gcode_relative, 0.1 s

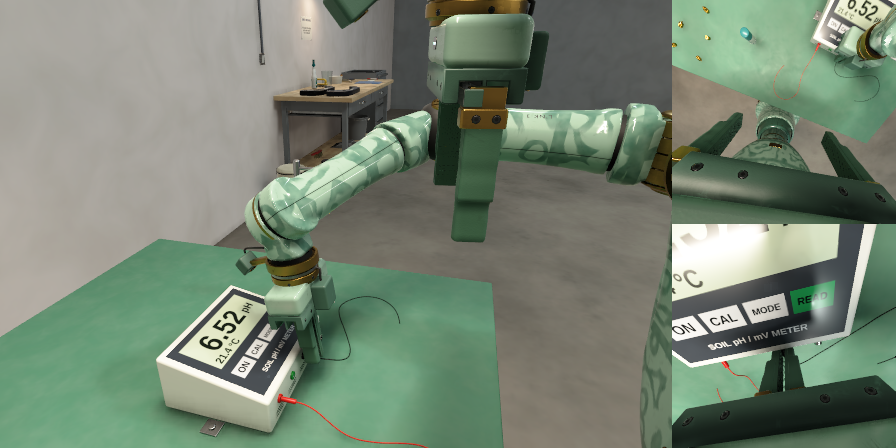R 558 -138 47, -17 4 -99, -18 -98 -1, 5. L 411 21 342, 0 0 -100, 0 -100 0, 110. Camera 466 340 448, 11 -91 -39, -99 -12 -1

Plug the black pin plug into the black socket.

T1 G91 G1 X0.0 Y0.0 Z0.0 A0.0 B0.0 C0.0 S21.0
